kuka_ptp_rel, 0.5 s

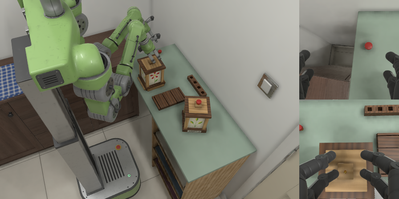R joints -52 5 60 52 119 123 -88, 478 179 216, 41 2 -91, 2 -100 -1, 40, tips 18 -29 146, 18 27 145, -18 27 146, -18 -27 146. L joints 28 -9 51 71 33 -100 97, 556 446 154, 45 21 -87, 11 -98 -18, 126, tips 18 69 147, 18 -73 146, -18 -72 146, -18 71 146. Torso joints 826. Base. Camera 45 -779 1188, 23 56 -80, 92 -39 -1

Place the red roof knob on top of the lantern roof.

R: PTP_REL {A1 14.74, A2 -23.30, A3 5.39, A4 22.80, A5 17.23, A6 -7.69, A7 -8.77}
R: GRIP(47.0)
R: SET_thumb({thumb_x 0.0, thumb_y -0.3, thumb_z 0.9})
R: SET_index({index_x 0.0, index_y 1.5, index_z 0.4})
R: SET_middle({middle_x 0.0, middle_y 1.5, middle_z 0.4})
R: SET_ring({ring_x 0.0, ring_y -1.5, ring_z 0.4})
L: PTP_REL {A1 -0.74, A2 11.32, A3 -12.69, A4 -12.43, A5 4.77, A6 19.08, A7 -11.34}
L: GRIP(99.0)
L: SET_thumb({thumb_x 0.0, thumb_y -8.5, thumb_z 0.1})
L: SET_index({index_x 0.0, index_y 18.7, index_z -0.1})
L: SET_middle({middle_x 0.0, middle_y 18.6, middle_z 0.1})
L: SET_ring({ring_x 0.0, ring_y -17.6, ring_z 0.1})
